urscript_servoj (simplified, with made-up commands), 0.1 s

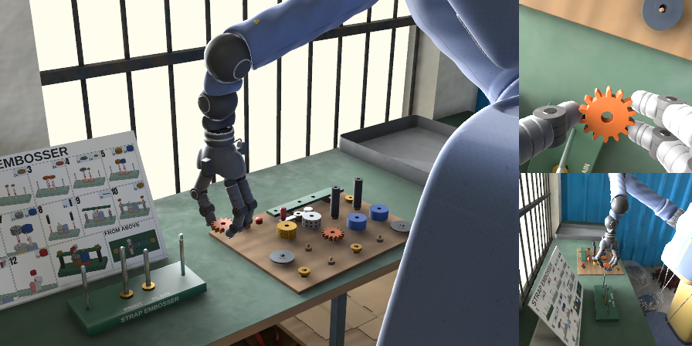R joints 119 17 -113 111 -67 21 -8, 664 32 954, -1 0 -100, -98 -20 1, 43, tips 0 -33 176, 15 32 178, -15 32 178. Torso joints 590. Camera -291 751 1581, 70 -60 -40, -65 -76 0
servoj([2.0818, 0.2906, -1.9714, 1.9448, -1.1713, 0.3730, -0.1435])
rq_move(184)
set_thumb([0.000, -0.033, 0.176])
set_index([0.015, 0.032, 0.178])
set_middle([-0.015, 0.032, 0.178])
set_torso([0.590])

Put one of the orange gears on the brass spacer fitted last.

servoj([2.0600, 0.1952, -1.9188, 1.8340, -1.2091, 0.4067, 0.0472])
rq_move(208)
set_thumb([0.000, -0.026, 0.174])
set_index([0.015, 0.026, 0.177])
set_middle([-0.015, 0.026, 0.177])
